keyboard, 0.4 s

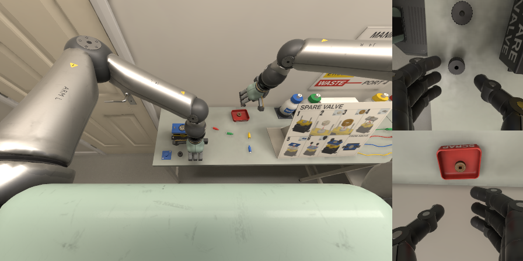R 274 513 475, 3 93 36, -99 6 -9, 35, tips 0 -27 145, 23 25 146, 0 26 147, -23 25 146. L -5 623 235, -1 100 0, -1 0 100, 44, tips 0 31 145, 23 -30 146, 0 -30 147, -23 -29 146. Base. Head 0 60. Camera 682, 0 87 50, 100 0 0

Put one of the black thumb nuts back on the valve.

L> a2 f14 s2 x11 thumb 0 -9 -2 index 0 4 -1 middle 0 6 -2 ring 0 5 -1
